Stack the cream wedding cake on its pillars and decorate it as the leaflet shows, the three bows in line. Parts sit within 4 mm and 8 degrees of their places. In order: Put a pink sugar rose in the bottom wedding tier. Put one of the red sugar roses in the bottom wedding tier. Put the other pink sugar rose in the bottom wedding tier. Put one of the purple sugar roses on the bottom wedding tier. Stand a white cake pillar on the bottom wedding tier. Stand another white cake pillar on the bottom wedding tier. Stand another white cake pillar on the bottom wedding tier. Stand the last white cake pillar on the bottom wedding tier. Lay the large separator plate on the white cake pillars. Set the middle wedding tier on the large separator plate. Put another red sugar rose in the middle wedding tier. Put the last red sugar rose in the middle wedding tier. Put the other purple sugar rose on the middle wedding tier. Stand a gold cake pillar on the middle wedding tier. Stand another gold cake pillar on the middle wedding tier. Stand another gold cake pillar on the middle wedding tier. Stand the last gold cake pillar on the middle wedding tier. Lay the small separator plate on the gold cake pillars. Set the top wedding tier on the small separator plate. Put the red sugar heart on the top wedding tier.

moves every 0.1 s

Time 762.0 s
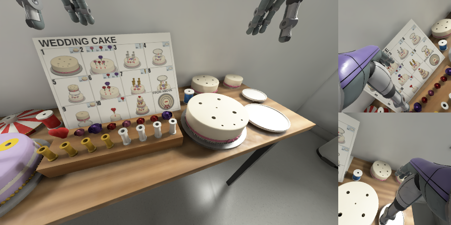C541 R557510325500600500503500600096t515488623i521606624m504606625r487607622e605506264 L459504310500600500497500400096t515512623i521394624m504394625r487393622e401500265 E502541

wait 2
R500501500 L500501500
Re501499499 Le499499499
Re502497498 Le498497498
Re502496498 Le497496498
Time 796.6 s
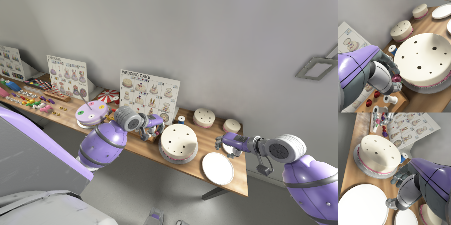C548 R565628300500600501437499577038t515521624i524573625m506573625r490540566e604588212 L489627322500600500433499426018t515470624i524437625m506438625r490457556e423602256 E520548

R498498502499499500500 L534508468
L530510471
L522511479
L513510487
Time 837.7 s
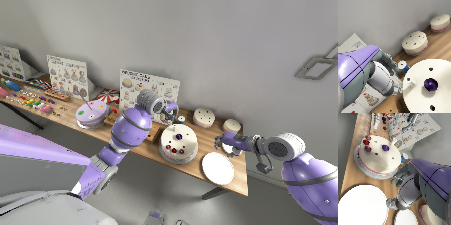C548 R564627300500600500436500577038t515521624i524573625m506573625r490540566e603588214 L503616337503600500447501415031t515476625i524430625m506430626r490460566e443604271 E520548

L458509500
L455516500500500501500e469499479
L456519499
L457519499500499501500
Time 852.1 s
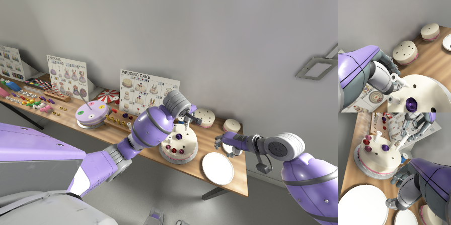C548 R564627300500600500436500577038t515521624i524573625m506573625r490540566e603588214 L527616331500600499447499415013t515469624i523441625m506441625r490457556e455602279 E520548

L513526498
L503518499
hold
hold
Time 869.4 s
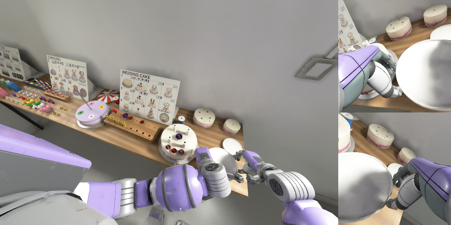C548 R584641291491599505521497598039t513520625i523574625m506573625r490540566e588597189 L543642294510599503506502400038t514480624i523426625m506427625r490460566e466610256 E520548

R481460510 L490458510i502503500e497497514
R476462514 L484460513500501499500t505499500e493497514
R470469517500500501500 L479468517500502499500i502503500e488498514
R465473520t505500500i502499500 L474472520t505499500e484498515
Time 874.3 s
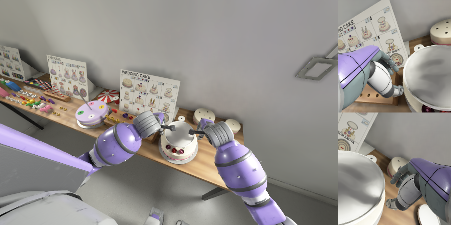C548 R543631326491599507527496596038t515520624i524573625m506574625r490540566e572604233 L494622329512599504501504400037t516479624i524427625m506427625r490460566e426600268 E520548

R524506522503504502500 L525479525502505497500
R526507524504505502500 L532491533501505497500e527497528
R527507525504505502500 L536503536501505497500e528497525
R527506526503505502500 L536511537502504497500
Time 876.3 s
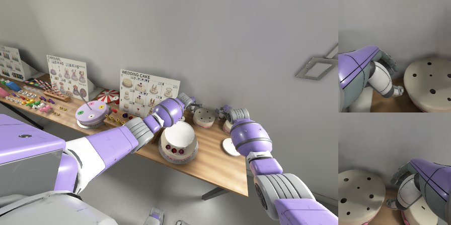C548 R582641363486596525552486584038t515521624i524573625m506573625r490540566e573591255 L543641379528596507479513403037t515479624i524427625m506428625r490460566e474587297 E520548

R500513500t501513498i499494499m500494498r500500498 L500513500t500488498i500505499m500505498r500500498
R501519500501501501500t500501500i500499500m500499500r501500500 L500519500501500500500t499500500i500501500m501500500r500501500
R501523500t500507499i500495500m500495499r500500499 L500523500t500493498i500504499m500504499r500500499
R500520500500500500500t500496501i500500501m500500501r500500501 L500520499t500504501i500500501m500500501r500500501
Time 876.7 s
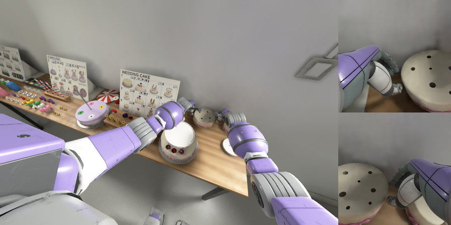C548 R582649363485596526553486584027t515527624i524569625m506569625r490540565e571591257 L543649379528596508479514403028t515473623i524430625m506431625r490460565e478586296 E520548

R499514500 L500514499t500497500i500501500m500501500
R498506501 L503506499t501492498i499503499m500503499r500499498
R496502502 L504502498t500503500i500500501m500499500r500500501
R494500503 L506500498t500506501i500499501r500500501
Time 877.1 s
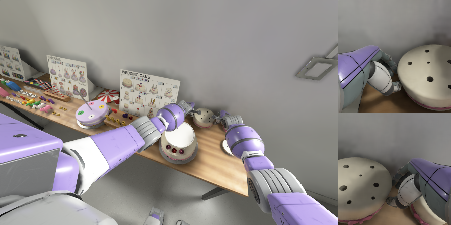C548 R581653364485596525552486584029t515525624i523569626m506569625r490540566e570590259 L544653378528596508479514403021t516468622i523433625m506433624r490459565e481585296 E520548

R493500502500501500500 L506500497500499500500m500498501
R492500503 L508500497
R490500504500501500500i501500499 L509500496500499499500t501504502i501499500
R490500504500501501500 L510500495500499499500
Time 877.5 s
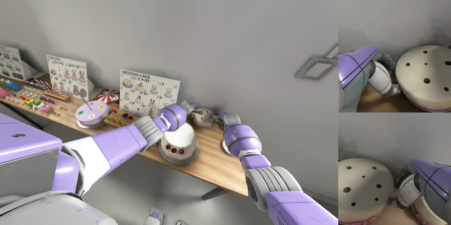C548 R580653364486596525554486583029t512525624i522569625m506569625r490540566e568590260 L545653378527596508481514403027t513473624i522432625m506431625r490460566e483584296 E520548

R490499504t504498501 L510499496t503505501e502498500
R490494504501500501500t505498501i502500500 L509494496t504505501i502499500e497499502
R490487504t506498501 L509487497t505505501e492502501
R490475502501501501500t507497501i503499500e505504493 L509475497500503498500t506505501i503499500e487503502
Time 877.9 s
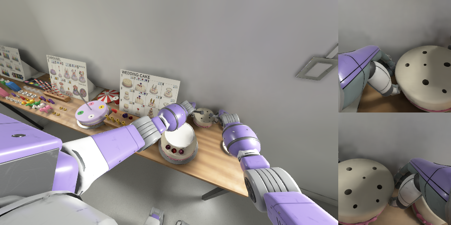C548 R579651364486596525556487582029t511526624i522570625m506569625r490540566e568591258 L545651378527596509482514403029t512475624i522431625m506431625r490460566e480585296 E520548

R489467500501502501500 L508467496500505498500
R486460497502503501500t508497501 L506460495500506498500t507505500i504499500
R483458494501504501500t509497501e504506490 L504458492500507498500t508505500
R479456490501505501500i503499501e512501492 L500456488500508498500
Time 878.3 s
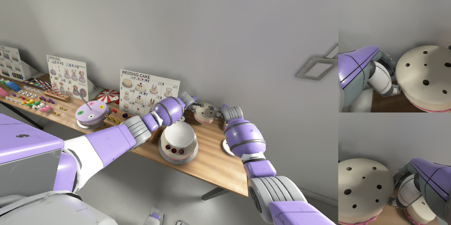C548 R577636361489596526561486578029t512525624i523569625m506569625r490540566e571593254 L544636377527596508476515404029t513475624i523431625m506431625r490460566e471586298 E520548

R474460486501505501500t509497500e517497493 L496460484499509499500t508505501
R469465481501506501500t510497500e511499493 L492465479499509498500t508505501i503498501
R465470477501505502500e500505493 L489470475499509498500e472506496
R461475474501505502500t511497500e493508492 L485475471499509498500t508505501
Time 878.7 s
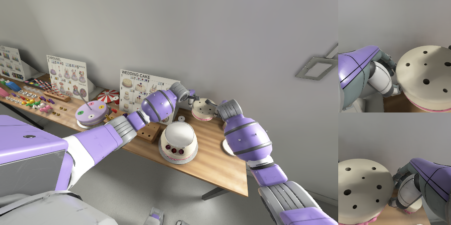C548 R568621352492596528569485571029t513525624i524569626m506569625r490540566e576594249 L537621371528596505466515407029t514475624i524431625m506431625r490460566e457588298 E520548

R460480472500505501500e496505495 L483480469499509498500
R459486471500504501500e494506496 L482487467499509499500t509505501
R458491471501504502500t512497501e487509494 L481492466498508499500
R457494470501503502500i502500499 L480495465498508498500
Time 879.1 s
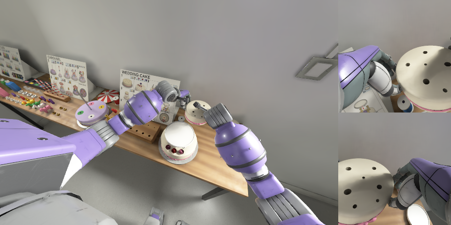C548 R555616338495596528576485564030t513524624i524569626m506569625r490540566e574597245 L525615360528596502457514411029t514475624i524431626m506431625r490460566e441589294 E520548

R458495471501503501500 L480496464499508498500t510506501
R458497471500504501500t513497501 L479499463498507499500
R459496471501504502500 L479499463498507499500
R459497471501503502500 L480500463498507498500t511506501
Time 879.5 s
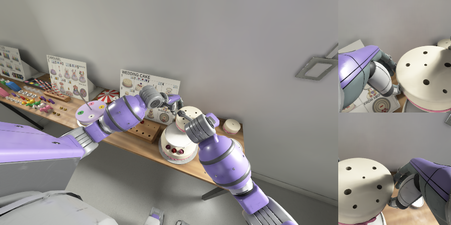C548 R540615324497596529580486558030t513524624i524569625m506569625r490540566e565603241 L513614348528596501451515414030t514475624i524431626m506431625r490460566e425589287 E520548

R460497472501503501500t514497500 L481500464498507498500
R466497479501503501500i502500500 L486500469498507498500
R475497487t515497500 L493500476t512506501
R485497496 L501500483498503499500
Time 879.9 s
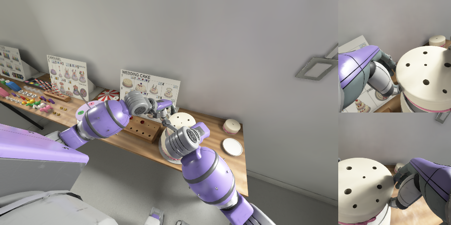C548 R529615313499596529583485553030t513524624i524569625m506569625r490540566e557606237 L503614339528596499446515418030t513475624i524431626m506431625r490460566e413585281 E520548

Lt513506501
R493497504i503500501
Rt516497501
L508501491498502498500t514506501
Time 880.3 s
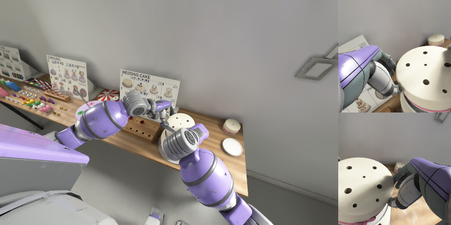C548 R529615312499596528583486554030t514525624i524569626m506569625r490540566e556606237 L503614338527596499445515418030t513475624i524431626m506431625r490460566e412584281 E520548

R493500504501499502500t516497500 L508503491
R493502504i502500500 L508506490497502498500
R493503504500499501500 L508507490i503498500
R493503504500499501500t516497500 L508507490497502498500t515506501
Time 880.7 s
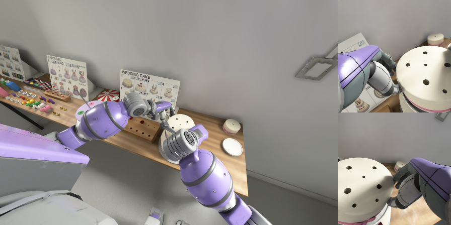C548 R528617312499596527583486553030t514524624i524569626m506569625r490540566e556606236 L503617338528596497445514418029t513475624i524431626m506431625r490460566e412585280 E520548

R493503504500499502500 L508507490
R494503504 L509507490497502498500t515507500
R493503504t517497500 L509506490
R493503505 L509505490498501498500t516507500
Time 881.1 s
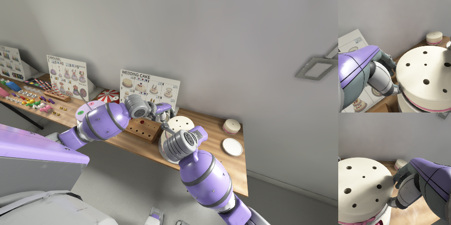C548 R529620311498597525584487553030t514524624i524569626m506569625r490540566e556607235 L503620338527596496444512418030t514475624i524430625m506431625r490460566e412585280 E520548

R493502505 L508505490
R493501505 L508505491
R494502504501497501500 L507504492498503499500
R496502503501496501500t518497500 L506503493499504499500
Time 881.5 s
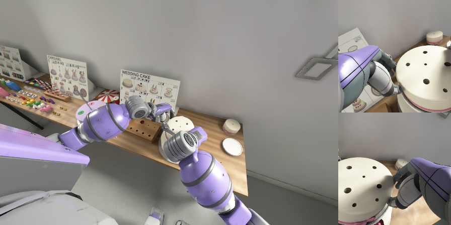C548 R529621312498597526583487555030t515525624i524569626m506569625r490540566e557607235 L503621338527596496444512418030t515475624i524430625m506431625r490460566e413585280 E520548

R497502502500496501500t517497500 L505502494499504499500t516507500
R498502502500496501500i501500499 L504502495499504499500
R498502502500495500500t514497500 L503502496499504500500
R498502501500496500500 L502501497499504500500t507504501i500499500
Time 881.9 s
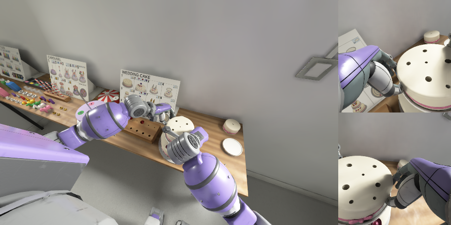C548 R529621311496597525579488559030t518524624i525569625m506569625r490540566e559607233 L502621339527596495439513421031t518477624i525431625m506431625r490460566e412584281 E520548

R499502500t511498500i499500500 L502501498t499496500i499502500m500502500r500500499
R500502499501499500500 L501501498t497491499i498504500m500504499r500500497
R502501498t508498500i499500501 L498501500t498492498
R503501496500500500500t497502500m500499500 L496501503t499496499r500500497
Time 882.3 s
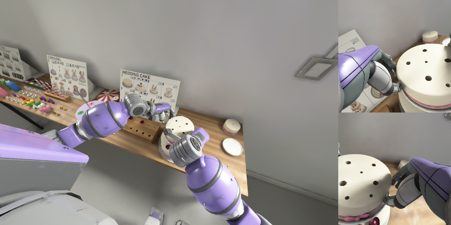C548 R530621310496597526578487561031t524523624i524570625m506569625r490540566e561607232 L502621339527596494438513423022t516470623i523432626m506434624r490459564e411583282 E520548

R502501497t493508499i499498500m500497499r500500497 L497501502i500502499m500499500r500500497
R501500499t491501500i500499500m500501500r500499500 Lt499507501i500497500m500496501r500500503
Rr500500501
Ri500501500
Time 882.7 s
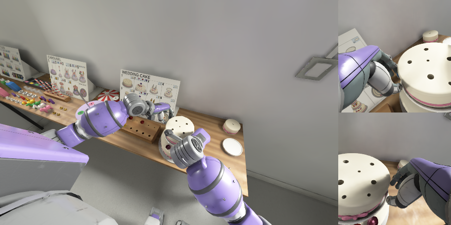C548 R531622310496597525578487561028t516526624i524569625m506569625r490540566e561607231 L501621340527596493438512423027t515474624i523431625m506431625r490460565e411583282 E520548

hold
L502500499500497500500
L503500498501494500500
L503500497
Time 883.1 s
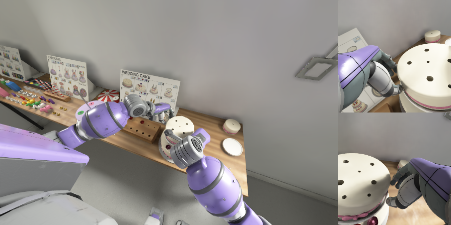C548 R531622310496597525578487561030t515524625i523569625m506570625r490540566e561607231 L502621339527596495441513420030t515476624i523431625m506431625r490460566e412584281 E520548

L503500498500499500500
L503500499
L503500499t501500501i501500500
hold
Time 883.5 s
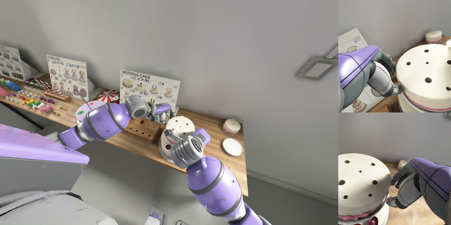C548 R531622310496597525578487561030t515524625i523569625m506570625r490540566e561607231 L503621339527596496442513419030t514476624i523431625m506431625r490460566e412585280 E520548

hold
Lt502500500
hold
Lt502503500i500498500m500498500
R502499498 L499500501i500497500m500497500
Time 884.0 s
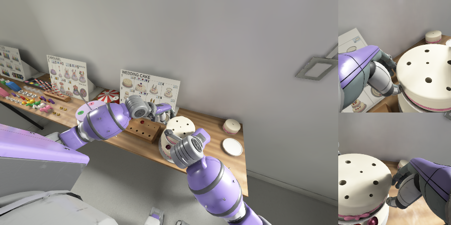C548 R531622310496597525578487561030t515524625i523569625m506570625r490540566e561607231 L503621339527596495442513419031t515476624i524430625m506430625r490460566e413585280 E520548

R503497497 L497498503t502504500m500498500
R502493498500497500500 L497492503
R501491500499494499500 L497487502500500501500t500501500
R502489500499490498500e514496505 L492489503501501503500t499499500
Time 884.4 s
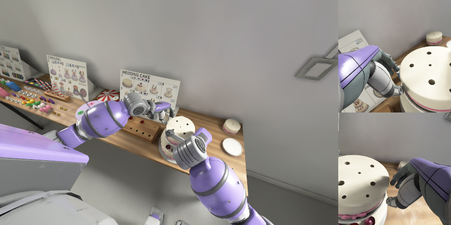C548 R531619309495597525575487565030t515524625i523569625m506570625r490540566e563607231 L501618340527596495442512419037t516480624i524428625m506428625r490459566e412583282 E520548

R503489500499487498500e519495504 L485496506501501505500
R504490499498486498500 L475506511501502506500
R505490499498485498500 L466514514501502506500
R507490499499484498500 L461520515501502506500
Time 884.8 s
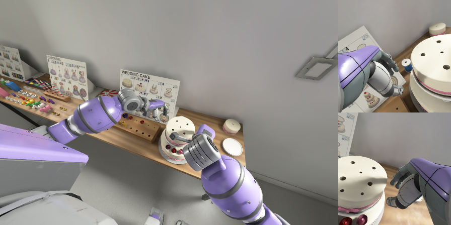C548 R533614308494598521559487579030t515524625i523569625m506570625r490540566e571604232 L491620344518598497439509421036t515478624i524428625m506428625r490459566e406578282 E520548

R509490498499484498500 L460522516502502507500
R512491498498483498500 L460522515502502507500
R514492498498482497500 L459522515502502507500
R515493497498482497500 L461521515502502507500
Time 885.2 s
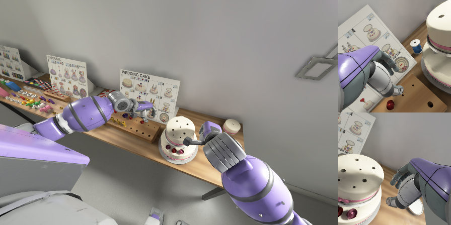C548 R538610307493598517536487592030t515524625i523569625m506570625r490540566e582600230 L473630351508600499436505423036t515478624i524428625m506428625r490459566e401572280 E520548

R516493496498481498500e534481492 L464520515501502507500
R517493496498481498500e534479491 L472516511501501506500
R517494497498482498500e530479491 L483510507501501503500
R516494497498483498500 L492505503
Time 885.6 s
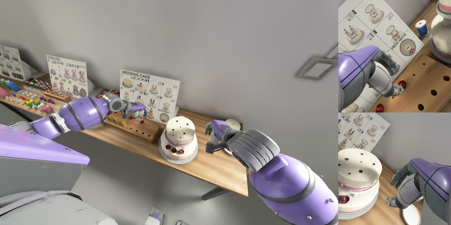C548 R545607305493599512508489599030t515524625i523569625m506570625r490540566e597592226 L460637356501600500434500425036t515478624i524428625m506428625r490459566e400571280 E520548

R516494496498482498500
R516495496498482497500 L500500500
R515495497498482497500 L500499500500500501500
R516494497498482498500
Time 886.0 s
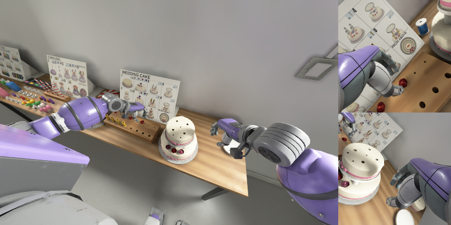C548 R552605304495600507480492598030t515524625i523569625m506570625r490540566e607582223 L459637356500600500434500425036t515478624i524428625m506428625r490459566e400571281 E520548

R516494497498482498500 L500500500
R516494497498482498500
R516494496498482497500
R515495496498482497500
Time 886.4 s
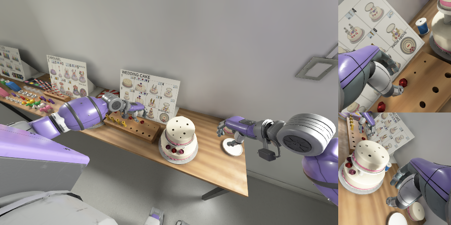C548 R559602302497600503454496588030t515524625i523569625m506570625r490540566e614573220 L459637356500600500434500425036t515478624i524428625m506428625r490459566e400571281 E520548

R514495497498483498500
R511496497498487499500
R507497498499492499500
R504499499499496499500
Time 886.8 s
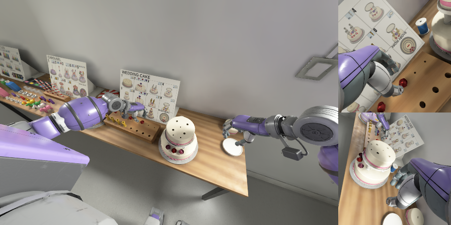C548 R564600301499600501437499578030t515524625i523569625m506570625r490540566e616569220 L459637356500600500434500425036t515478624i524428625m506428625r490459566e400571280 E520548

R501500500
R500500500500500500500
hold
R500500500 L500501500
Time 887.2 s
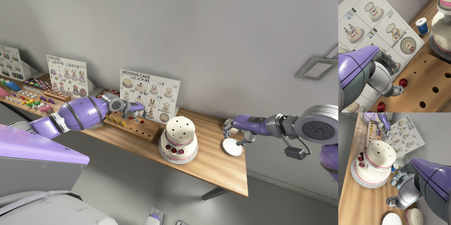C548 R564600301499600500436500577030t515524625i523569625m506570625r490540566e617568220 L459637356500600500434500425036t515478624i524428625m506428625r490459566e400571280 E520548

L501509500
L501518500
L500520500500499499500
L500518499
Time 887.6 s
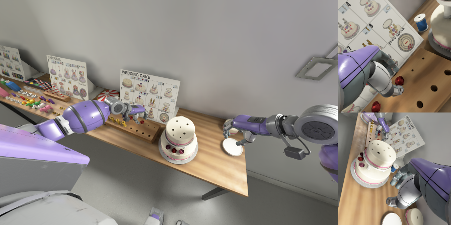C548 R564600301499600500436500577030t515524625i523569625m506570625r490540566e617568220 L459643356500600500434500425036t515478624i524428625m506428625r490459566e402574280 E520548

L500511499500500500500
hold
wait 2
Lt500495500i500505500m500505500
hold
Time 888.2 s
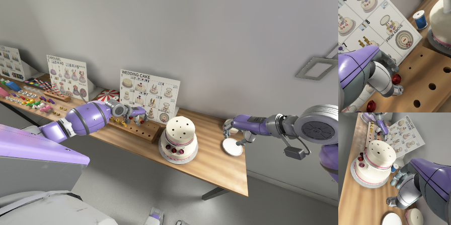C548 R564600301499600500436500577030t515524625i523569625m506570625r490540566e617568220 L459646356500600500434500425033t515477624i524429625m506429625r490459566e403575280 E520548

Lt500495500i500505500m500505500
Lt499495500i500505500m500505500
Lt499496500i500505500m500505500
Lt500495500i500505500m500505500
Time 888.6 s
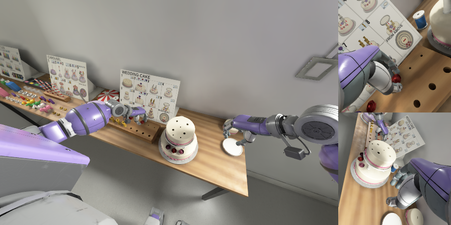C548 R564600301499600500436500577030t515524625i523569625m506570625r490540566e617568220 L459646356500600500434500425021t515472625i524436625m506436625r490459566e403575280 E520548

Lt500501500i500505500m500499500
Lt500496499i499501499m500501499
Lt501491498i499502499m500504499r500500499
Lt501489497i499502499m500505498r500500497
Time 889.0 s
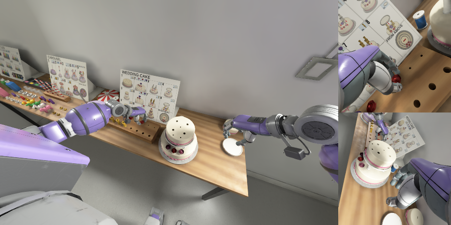C548 R564600301499600500436500577030t515524625i523569625m506570625r490540566e617568220 L459646356500600500434500425020t515471625i524437625m506436625r490459566e403575280 E520548

L500495500t501491498i499504499
L500485500i499505499r500500497
L500472500t500492498r500500497
L501461499t500491498m500505499
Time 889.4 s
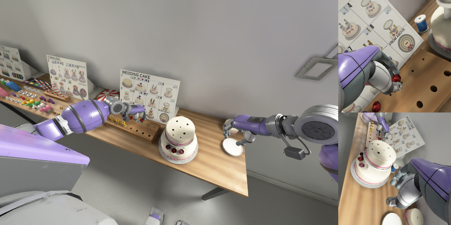C548 R564600301499600500436500577030t515524625i523569625m506570625r490540566e617568220 L459639356500600500434501425019t515470625i523437626m506437625r490459562e400572280 E520548

L506455495r500500497
L511452490t500490497
L518454484t500489497i500506498m499506498r500499497
L526461478t500488496
